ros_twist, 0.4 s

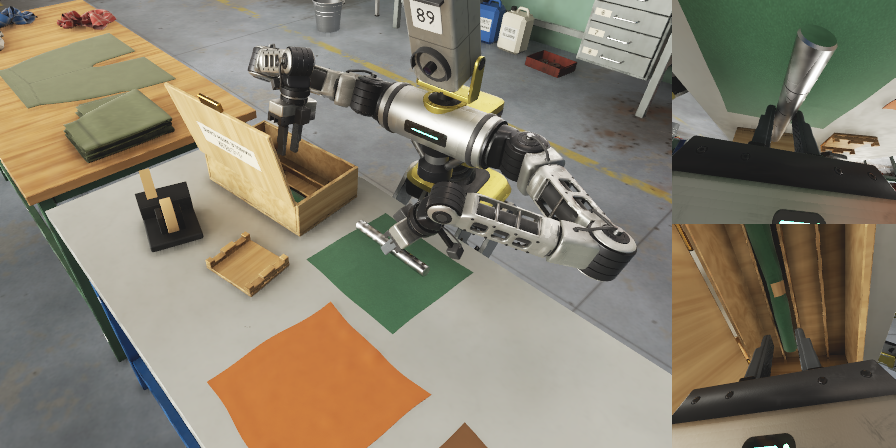R 327 -247 138, 24 0 -97, -97 2 -24, 31. L 364 106 62, -5 -52 -85, 99 -12 2, 25. Base. Camera 1009 524 780, -56 -51 -66, -67 74 0

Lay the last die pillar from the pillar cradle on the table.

right_twist: {linear: {x: 0.000, y: 0.000, z: 0.000}, angular: {x: 0.00, y: 0.00, z: 0.00}}
right_gripper: {position: 0.031}
left_twist: {linear: {x: -0.068, y: 0.013, z: -0.046}, angular: {x: -0.01, y: 0.03, z: -0.02}}
left_gripper: {position: 0.000}
cmd_vel: {linear: {x: 0.000, y: 0.000}, angular: {z: 0.000}}
